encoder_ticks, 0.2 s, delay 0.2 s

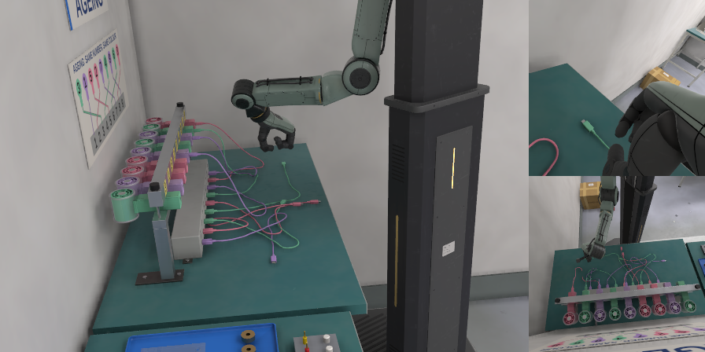R joints -45 2 86 -31 -110 145, 406 152 79, 23 -1 -97, -17 -99 -3, 4, tips 22 40 128, 24 73 130, 8 52 89, -13 48 80. Torso joints 841. Base. Camera -1086 1090 713, 80 -47 -38, -53 -84 -7
1531,2073,3024,1697,795,3695,4,22,40,128,24,73,130,8,52,89,-13,48,80,841,0,0,2048

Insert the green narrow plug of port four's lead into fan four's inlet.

1629,2141,2853,1732,828,3848,4,22,40,128,24,72,130,8,53,89,-13,48,80,841,0,0,2048
